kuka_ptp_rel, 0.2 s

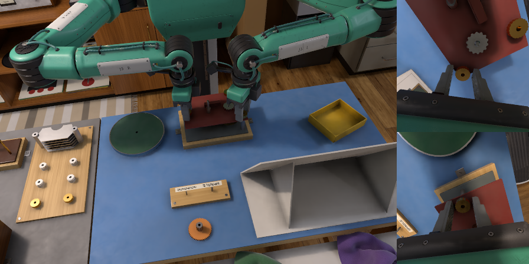R joints 90 32 -89 119 90 -91 9, 466 -79 98, 0 0 -100, -97 23 0, 34. L joints 93 32 -93 113 91 -88 -48, 502 81 99, 0 0 -100, -78 63 0, 34. Torso joints 585. Base. Camera 1145 -76 784, -65 2 -76, 12 99 -7

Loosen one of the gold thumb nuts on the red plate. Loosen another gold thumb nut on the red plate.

R: PTP_REL {A1 0.77, A2 -0.08, A3 -0.71, A4 0.02, A5 0.45, A6 0.37, A7 25.87}
L: PTP_REL {A1 0.22, A2 0.03, A3 -0.12, A4 0.00, A5 0.23, A6 0.08, A7 -25.81}
